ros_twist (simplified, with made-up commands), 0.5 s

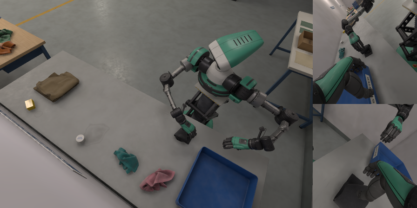R 446 125 90, -2 9 -100, -32 94 9, 55, tips 15 12 125, 21 82 126, 4 82 125, -12 82 122, -28 85 110. L 349 391 182, 1 0 -100, -39 92 0, 67, tips 15 -5 124, 21 -88 125, 4 -88 125, -13 -88 121, -27 -89 109. Base. Camera 991 308 1161, -41 -40 -82, -75 66 5

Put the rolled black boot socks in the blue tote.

right_twist: {linear: {x: 0.007, y: -0.031, z: -0.003}, angular: {x: 0.05, y: 0.01, z: 0.00}}
right_gripper: {position: 0.068}
right_thumb: {thumb_x: 0.000, thumb_y: -0.016, thumb_z: 0.000}
right_index: {index_x: 0.000, index_y: 0.015, index_z: 0.000}
right_middle: {middle_x: 0.000, middle_y: 0.013, middle_z: 0.000}
right_ring: {ring_x: 0.000, ring_y: 0.013, ring_z: 0.000}
right_little: {little_x: 0.000, little_y: 0.015, little_z: -0.002}
left_twist: {linear: {x: 0.000, y: 0.000, z: 0.000}, angular: {x: 0.00, y: 0.00, z: 0.00}}
left_gripper: {position: 0.068}
left_thumb: {thumb_x: 0.000, thumb_y: 0.000, thumb_z: 0.000}
left_index: {index_x: 0.000, index_y: 0.000, index_z: 0.000}
left_middle: {middle_x: 0.000, middle_y: 0.000, middle_z: 0.000}
left_ring: {ring_x: 0.000, ring_y: 0.000, ring_z: 0.000}
left_little: {little_x: 0.000, little_y: 0.000, little_z: 0.000}
cmd_vel: {linear: {x: 0.000, y: 0.000}, angular: {z: 0.000}}
